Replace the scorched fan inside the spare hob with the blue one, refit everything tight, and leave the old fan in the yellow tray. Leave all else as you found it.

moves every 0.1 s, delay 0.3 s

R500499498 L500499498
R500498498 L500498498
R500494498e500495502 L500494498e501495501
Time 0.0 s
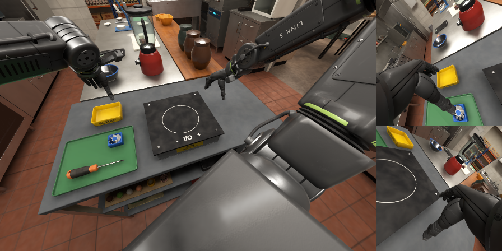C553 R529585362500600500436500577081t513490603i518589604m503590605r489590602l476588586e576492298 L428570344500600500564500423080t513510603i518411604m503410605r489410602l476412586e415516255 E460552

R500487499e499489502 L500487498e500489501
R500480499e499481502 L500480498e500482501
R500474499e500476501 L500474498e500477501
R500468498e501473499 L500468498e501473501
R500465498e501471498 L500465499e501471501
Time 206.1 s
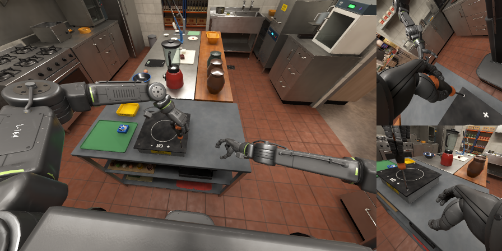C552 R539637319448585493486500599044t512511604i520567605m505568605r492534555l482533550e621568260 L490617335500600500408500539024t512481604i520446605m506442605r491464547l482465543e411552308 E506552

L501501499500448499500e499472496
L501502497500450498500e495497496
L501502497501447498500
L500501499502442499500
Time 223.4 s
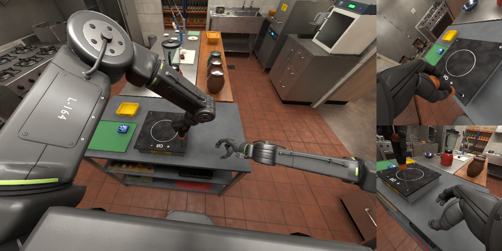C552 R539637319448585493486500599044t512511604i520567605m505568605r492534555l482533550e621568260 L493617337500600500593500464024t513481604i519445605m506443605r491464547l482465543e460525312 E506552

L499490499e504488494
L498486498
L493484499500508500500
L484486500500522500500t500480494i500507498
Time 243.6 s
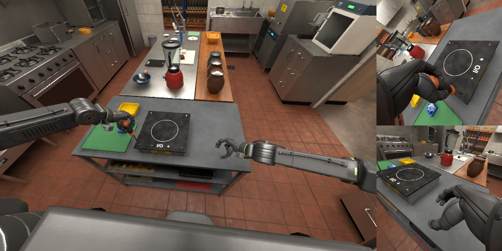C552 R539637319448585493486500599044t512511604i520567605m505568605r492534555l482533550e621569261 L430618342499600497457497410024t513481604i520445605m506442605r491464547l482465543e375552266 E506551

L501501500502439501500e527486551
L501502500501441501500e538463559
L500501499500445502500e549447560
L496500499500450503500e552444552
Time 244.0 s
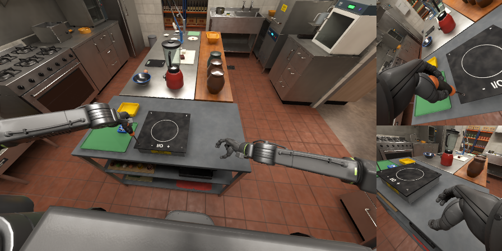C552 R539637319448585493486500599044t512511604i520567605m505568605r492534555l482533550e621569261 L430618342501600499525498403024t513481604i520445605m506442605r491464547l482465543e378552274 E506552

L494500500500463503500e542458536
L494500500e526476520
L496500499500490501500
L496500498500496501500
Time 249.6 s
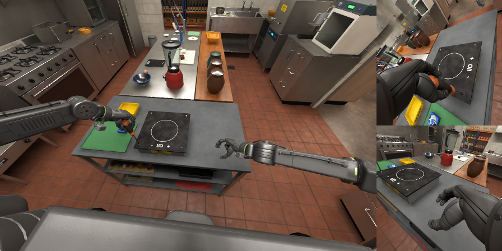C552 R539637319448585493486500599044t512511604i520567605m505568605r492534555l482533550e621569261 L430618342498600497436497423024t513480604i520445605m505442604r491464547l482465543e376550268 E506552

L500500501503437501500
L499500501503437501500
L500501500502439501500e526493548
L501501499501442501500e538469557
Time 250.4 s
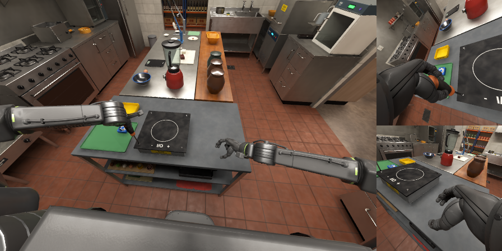C552 R539637319448585493486500599044t512511604i520567605m505568605r492534555l482533550e621569261 L432618342503600499560498420024t513480604i520446605m505442604r491464547l482465543e383548282 E506552

hold
L497500498500496501500
hold
hold
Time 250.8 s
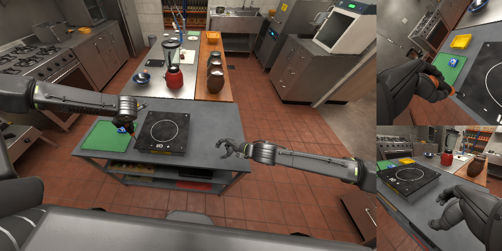C552 R539637319448585493486500599044t512511604i520567605m505568605r492534555l482533550e621569260 L430617342501600500586499449024t513480604i520446605m505442604r491464547l482465543e395533295 E506551

L500496499499502501500
L500493499499505501500
L499492498500514501500t499481495m501512497
L498494498500526500500
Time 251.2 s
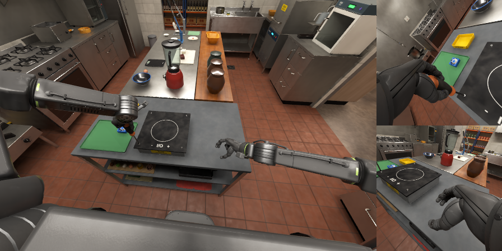C552 R539637319448585493486500599044t512511604i520567605m505568605r492534555l482533550e621569260 L430617342501600501587500450024t513480604i520445605m505442604r491464548l482465543e397532296 E506552

L498497497500543500500e467513467
L499499497500558499500e453532449
L499500497500568500500e449546437
L498499498501572500500e455550433
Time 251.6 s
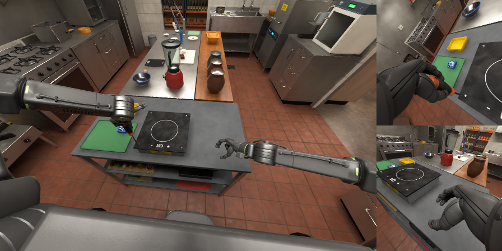C552 R539637318448585493486500599044t512511604i520567605m505568605r492534555l482533550e621569260 L430616342500600500576500435024t512480604i520446605m506442605r491464547l482465543e394532292 E506551

L496498498502572500500e467543441
L495497498502572500500e480529455
L496497499503569499500e489516472
L497496501503567498500
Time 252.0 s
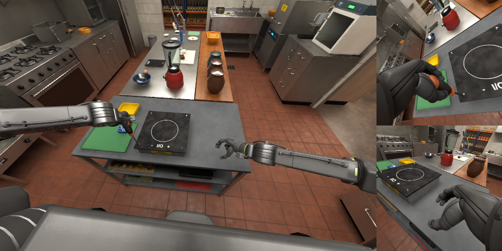C552 R539637319448585493486500599044t512511604i520567605m505568605r492534555l482533550e621569260 L431617341501600497514497401024t512480604i520446605m506442605r491464547l482465543e380544276 E506551

L497496502503566498500t502481494i498507498m499512495
L498496502502567498500
L500496501502570497500
L501496500501572497500
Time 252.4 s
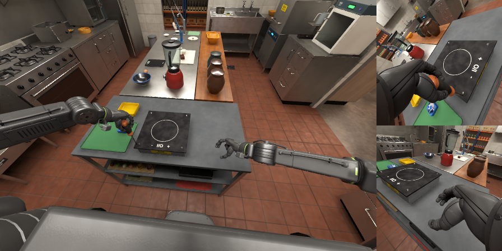C552 R539637319448585493486500599044t512511604i520567605m505568605r492534555l482533550e621569261 L429616340498600497441496419024t512480604i520446605m506442605r491464547l482465543e375550265 E506552

L502497499501574496500
L502497499500575497500
L502498498500569497500e532500550
L502498498500558498500e534485546
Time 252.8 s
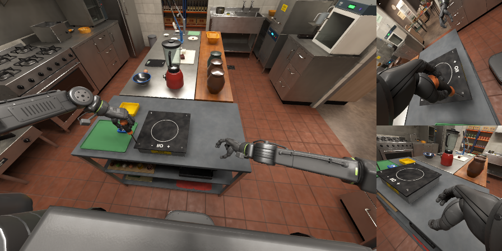C552 R539637319448585493486500599044t512511604i520567605m505568605r492534555l482533550e622569260 L428616341497600499402497482024t512480604i519445605m506442605r491464547l482465543e378550273 E506552

L501498498500541499500t503481495e530476537
L499497498500524501500
hold
hold
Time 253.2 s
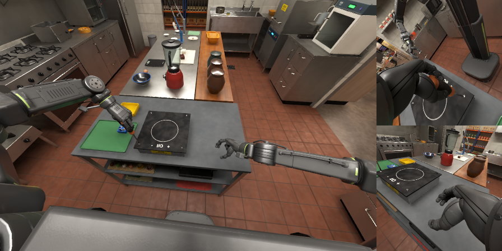C552 R539637319448585493486500599044t512511604i520567605m505568605r492534555l482533550e621569260 L429616340501600500415500552024t512480604i519445605m506442605r491464547l482465543e387549287 E506551

hold
hold
hold
L501500500
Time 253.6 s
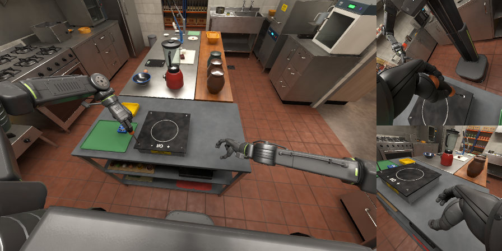C552 R539637319448585493486500599044t512511604i520567605m505568605r492534555l482533550e621569260 L428616340500600500423500564024t514480604i519445605m506442605r491464547l482465543e391544292 E506551

hold
L501502499
L500504499500499499500
L500505499500496499500
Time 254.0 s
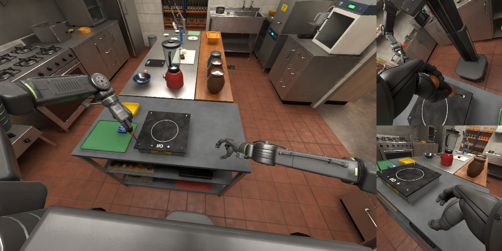C552 R539637319448585493486500599044t512511604i520567605m505568605r492534555l482533550e621569260 L428616341499600500423500564024t514480604i519445605m506442605r491464547l482465543e392544293 E506551

L500504499500490500500t500481495
L502503499500479500500
L504502500500468500500
L505501501500456500500e476513470
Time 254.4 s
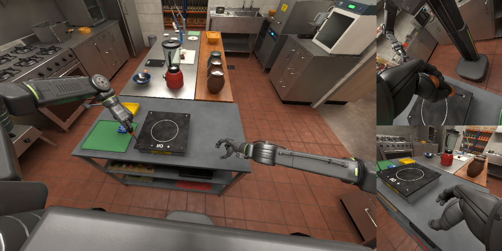C552 R539637319448585493486500599044t512511604i520567605m505568605r492534555l482533550e621569260 L428617341500600500422500562024t514480604i519445605m506442605r491464547l482465543e392545293 E506552

L505501502500447500500e473516464
L503501502500441500500
L501500501501438499500
L500501500501437499500
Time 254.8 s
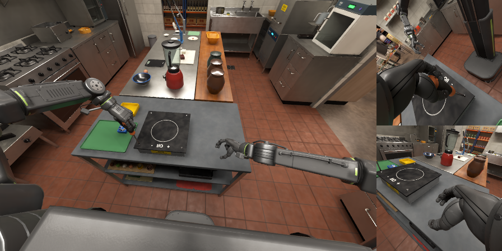C552 R539637319448585493486500599044t512511604i520567605m505568605r492534555l482533550e621569260 L430618341499600500405499531024t513481604i519445605m506442605r491464547l482465543e387546288 E506551

L500501499502437499500
L501501499502438499500
L502501499502438499500e491507476
L502501499502438499500
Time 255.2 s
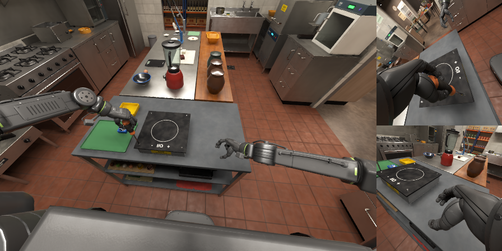C552 R539637319448585493486500599044t512511604i520567605m505568605r492534555l482533550e621569261 L430618342498600498407498464024t513481604i519445605m506442605r491464547l482465543e379549275 E506551

L501501500502438499500
L500501501503437499500
L500500502503437500500
L500500502503436500500
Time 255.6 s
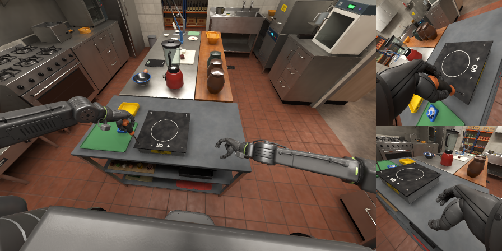C552 R539637319448585493486500599044t512511604i520567605m505568605r492534555l482533550e621568261 L430617342499600497450497414024t513481604i519445605m506442605r491464547l482465543e375550267 E506552

L499501501503437501500
L500501500502439501500e526490549
L502502499501443501500e537467557
L500501499500447502500e548448559
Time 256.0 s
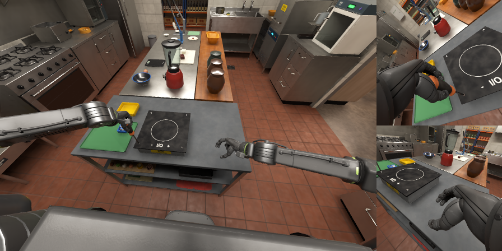C552 R539636319448585493486500599044t512511604i520567605m505568605r492534555l482533550e621568261 L430617342501600498516498401024t513481604i519445605m506442605r491464547l482465543e377550271 E506552

L497500499500450503500e553443553
L494500500500462503500e543456537
L494500500501476503500
L496500499500489502500
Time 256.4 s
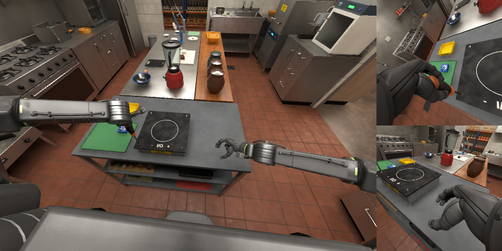C552 R539637319448585493486500599044t512511604i520567605m505568605r492534555l482533550e621569261 L432618342502600499570498429024t512481604i519446605m506443604r491464547l482465543e387543287 E506551

hold
hold
hold
L499497499500502500500
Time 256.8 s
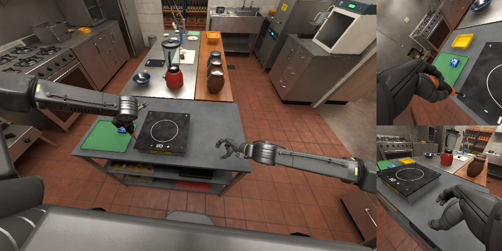C552 R539637319448585493486500599044t512511604i520567605m505568605r492534555l482533550e621569260 L430618342500600501587500450024t513481604i519446605m506443604r491464547l482465543e396533295 E506551

L499493499500505500500
L499493498500514500500
L498494497500526501500
L498497497500543501500
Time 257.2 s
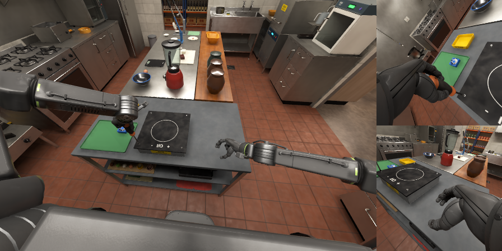C552 R539637319448585493486500599044t512511604i520567605m505568605r492534555l482533550e621569260 L430617342500600500586500450024t513481604i519445605m506442605r491464548l482465543e397532296 E506552

L499499498500558500500e457526452
L500499498500567500500e450543438
L499499498501572500500e454551433
L496498497501573500500e465546439
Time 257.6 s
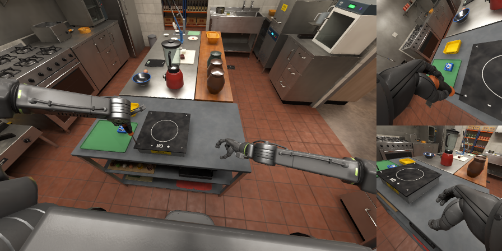C552 R539637319448585493486500599044t512511604i520567605m505568605r492534555l482533550e621569260 L430616342500600500566500425024t513481604i519445605m506442605r491464547l482465543e392532290 E506551

L495498498502572500500e478532454
L495497499503569499500e489519471
L497497501503565498500e495508489
L497496502503564498500
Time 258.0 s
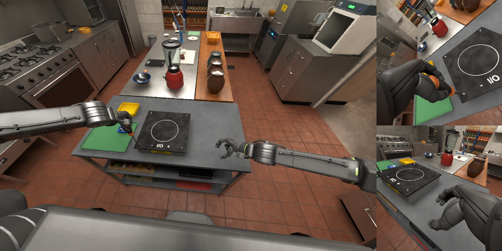C552 R539637319448585493486500599044t512511604i520567605m505568605r492534555l482533550e622569260 L431616341500600496494496400024t513481604i519445605m506442605r491464547l482465543e378546272 E506551

L498496502502565498500
L500496501502569497500
L501496500501572497500
L502497499501574496500
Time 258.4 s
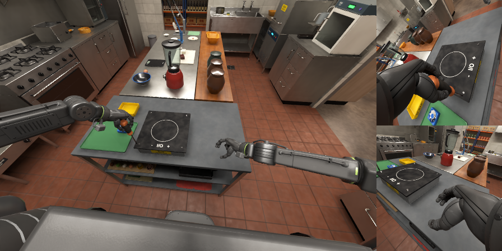C552 R539637319448585493486500599044t512511604i520567605m505568605r492534555l482533550e621569261 L429616341497600498429497430024t513481604i519445605m506442605r491464547l482465543e375550265 E506552

L502497499500575497500e530498553
L502497499500570498500
Re499501501 L502498498499559498500e534487547
L501498498499543499500e531478537
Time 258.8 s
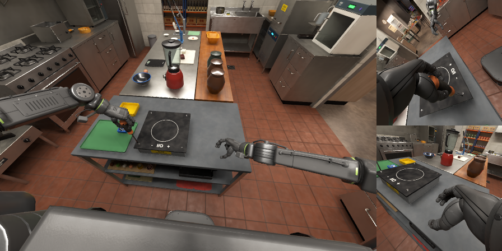C552 R539637319448585493486500599044t512511604i520567605m505568605r492534555l482533550e622569260 L428616341498600500400498501024t513481604i519445605m506442605r491464547l482465543e380549276 E506552

L500498498500525500500
L499497498500512501500
hold
L499499498
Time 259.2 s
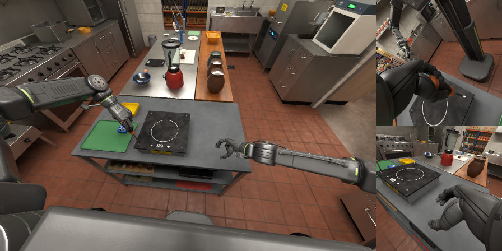C552 R539637318448585493486500599044t512511604i520567605m505568605r492534555l482533550e621569260 L429616340501600500419501559024t513481604i519445605m506442605r491464547l482465543e389547290 E506552

hold
hold
L499499500
L498499500501500501500
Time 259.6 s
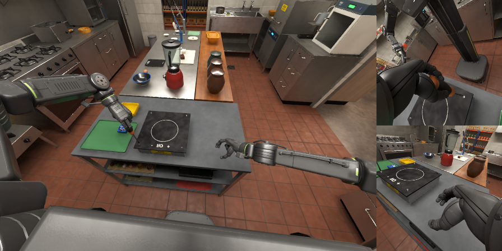C552 R539637319448585493486500599044t512511604i520567605m505568605r492534555l482533550e621569260 L428615340500600500423500564024t513481604i519445605m506442605r491464547l482465543e392544293 E506552

L498500499t502480494i500506498
L499502499
L500503498
L500504499500499500500
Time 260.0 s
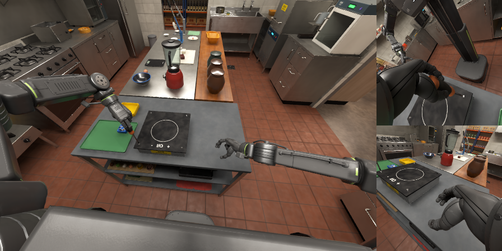C552 R539637319448585493486500599044t512511604i520567605m505568605r492534555l482533550e621569260 L428616341500600500423500564024t513481604i519445605m506442605r491464547l482465543e392544293 E506551

L500504499500496500500
L501503499500490500500
L503503499500479500500
L505503500500468500500e483508480
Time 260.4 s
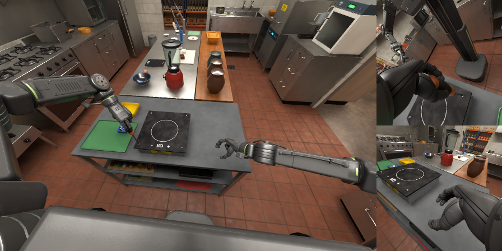C552 R539637319448585493486500599044t512511604i520567605m505568605r492534555l482533550e621569260 L428617341499600500423499564024t514480604i520446605m506442605r491464547l482465543e392544293 E506551

L506503501500456500500e477513472
L506503502500447499500e473514463
L503503502500441499500
L501503501501438499500
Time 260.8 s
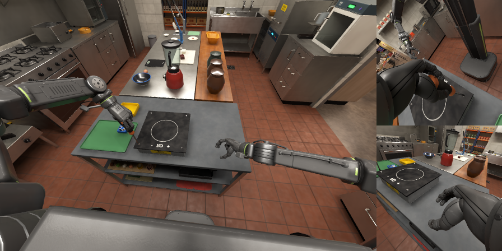C552 R539637319448585493486500599044t512511604i520567605m505568605r492534555l482533550e621569260 L429617341499600500410499544024t514480604i521446605m506442605r491464547l482465543e389545290 E506552

L500503500501437499500t499481495
L500503499501437499500
L501503498501437499500e486509467
L501503498502438499500
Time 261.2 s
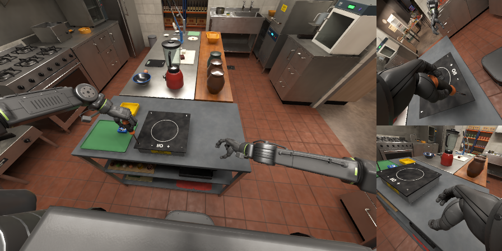C552 R539637319448585493486500599044t512511604i520567605m505568605r492534555l482533550e621569261 L430617342498600499402498482024t515480604i521445605m506442605r491464547l482465543e381548279 E506551

L501503499502438499500
L501503500502438499500
L500503501503437499500
L499503502503436500500
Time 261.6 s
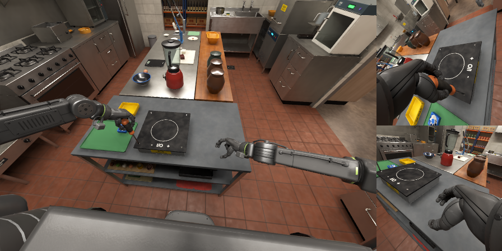C552 R539636319448585493486500599044t512511604i520567605m505568605r492534555l482533550e621568261 L430616342498600497436496423024t514480604i521445605m506442604r491464547l482465543e375550268 E506552

L499503501503436500500
L499503501503436500500
L500503500502437501500e527486551
L501504499501439501500e540462560
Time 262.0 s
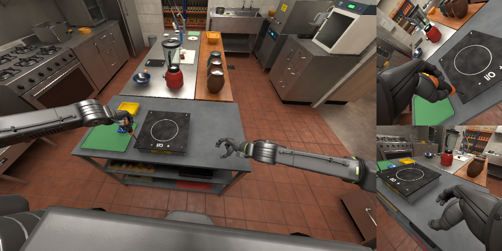C552 R539636319448585493486500599044t512511604i520567605m505568605r492534555l482533550e621568261 L430616342500600497499497400024t514480604i521445605m506442604r491464547l482465543e376550269 E506552

L499504499500443502500e551445561
L496503499500450503500e552446551
L493502500501465503500e539462533
L494502500501480503500
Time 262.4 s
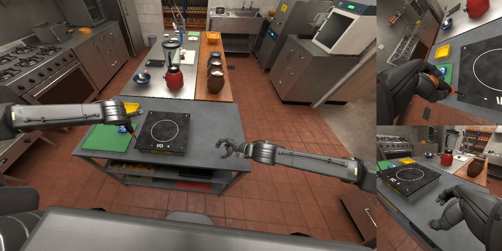C552 R539637319448585493486500599044t512511604i520567605m505568605r492534555l482533550e621569261 L432617342503600499562497421024t513480604i521446604m506442604r491464547l482465543e383547283 E506551

hold
hold
hold
L498503498499499500500
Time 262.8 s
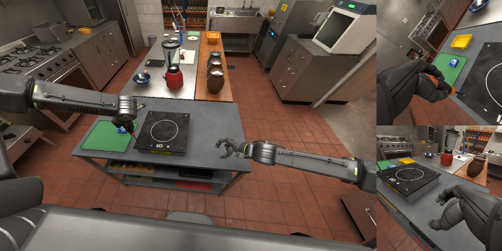C552 R539637319448585493486500599044t512511604i520567605m505568605r492534555l482533550e620569260 L430617342501600501586500449024t513480604i521446605m506442604r491464547l482465543e395533295 E506551

hold
hold
L499499499500502501500
L498495498500505501500
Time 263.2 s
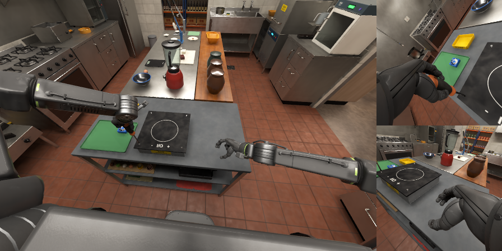C552 R539637319448585493486500599044t512511604i520567605m505568605r492534555l482533550e621569261 L430617342501600500587500451024t513480604i521445605m506442604r491464548l482465543e397532296 E506552

L498494498500515501500
L498494498500526500500
L499495498499543500500e467512466
L500496497499558500500e454532449
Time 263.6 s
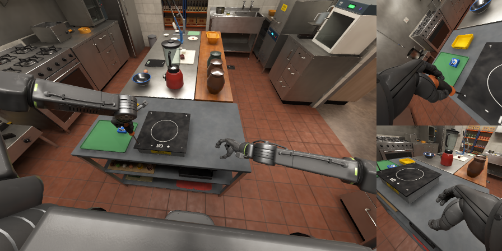C552 R539637319448585493486500599044t512511604i520567605m505568605r492534555l482533550e621569260 L430617342500600500585500448024t513480604i521445605m506442605r491464547l482465543e396532295 E506552

L499496497500568500500e450546436
L497496497501572500500e455550432
L495495498502572500500e467542440
L495495499502571499500e480529455
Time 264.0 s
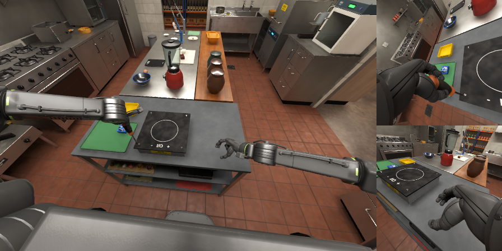C552 R539637319448585493486500599044t512511604i520567605m505568605r492534555l482533550e621569260 L430615341501600498551498414024t513480604i521445605m506442605r491464547l482465543e387535286 E506552

L495495500503569499500
L497494501503567498500
L498494501503566498500
L499494501502567497500
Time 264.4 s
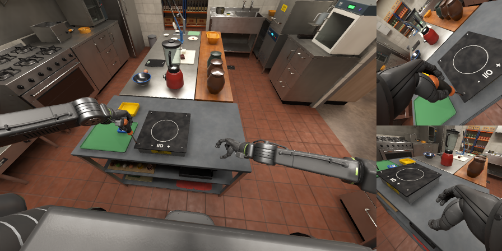C552 R539637319448585493486500599044t512511604i520567605m505568605r492534555l482533550e622569260 L430615341499600496475495403024t513480604i521445605m506442605r491464547l482465543e376549267 E506551

L500494501501570497500
L501493501501572497500
L502493500501574497500
L502494499500575497500e530494553
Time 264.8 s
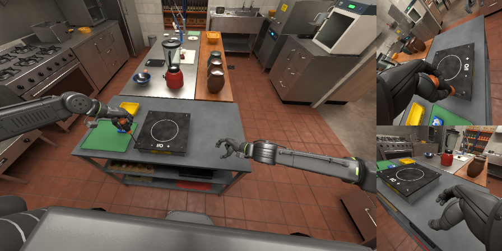C552 R539637319448585493486500599044t512511604i520567605m505568605r492534555l482533550e621569260 L428614341497600498416496446024t513480604i521445605m506442605r491464547l482465543e375550266 E506552

L502495498499569497500e533490551
L502495498499558498500e537474549
L501495498499541499500e533468537
L499495498500524500500e523473523
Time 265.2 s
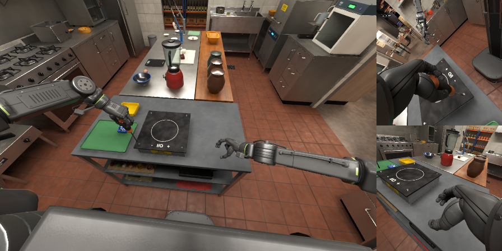C552 R539637319448585493486500599044t512511604i520567605m505568605r492534555l482533550e622569260 L428613341498600500403498523024t513480604i521445605m506442605r491464547l482465543e382549280 E506552

hold
hold
hold
hold
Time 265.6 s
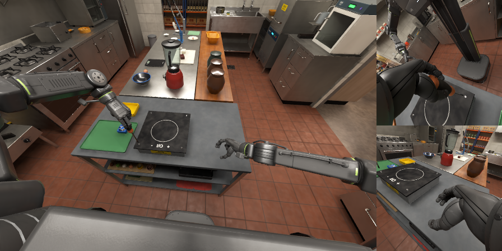C552 R539637318448585493486500599044t512511604i520567605m505568605r492534555l482533550e621569260 L428612340500600500422500563024t513480604i521445605m506442605r491464547l482465543e391541291 E506552

hold
L501503500
L500506500
L500509501e503510506
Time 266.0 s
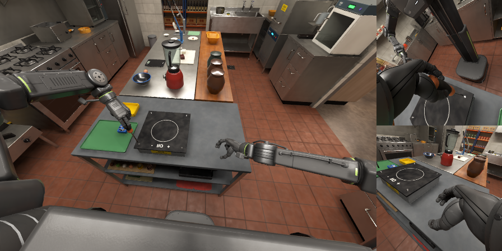C552 R539637319448585493486500599044t512511604i520567605m505568605r492534555l482533550e621569260 L428612341500600500423500564024t513480604i521445605m506442605r491464547l482465543e393540293 E506552

L500510501e502511504
hold
hold
L500501499t501481494m499512496
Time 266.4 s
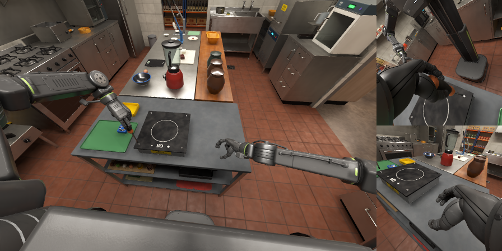C552 R539637319448585493486500599044t512511604i520567605m505568605r492534555l482533550e621569260 L428614341500600500423500564024t513480604i521445605m506442605r491464547l482465543e393541293 E506551

hold
hold
hold
L500500498
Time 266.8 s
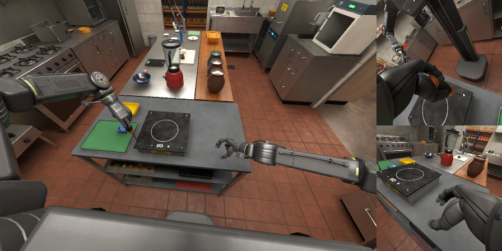C552 R539637319448585493486500599044t512511604i520567605m505568605r492534555l482533550e621569260 L428615341500600500423500564024t513480604i521445605m505442605r491464547l482465543e393542294 E506552

L501500497
L501501496
L501502496
L500503497
